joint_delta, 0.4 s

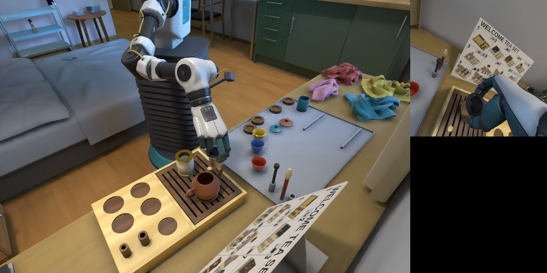R joints 22 66 74 43 -68 35, 454 -711 182, 0 0 -100, 68 -74 0, 52, tips 15 12 125, 24 78 126, 6 79 125, -10 41 59, -22 41 53. Torso joints 261. Base. Camera 597 -1175 631, -27 72 -63, 95 32 -4

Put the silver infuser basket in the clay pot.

R555478391457521472485t499507499i500497500m500496499r500500500l500500500 B500500500
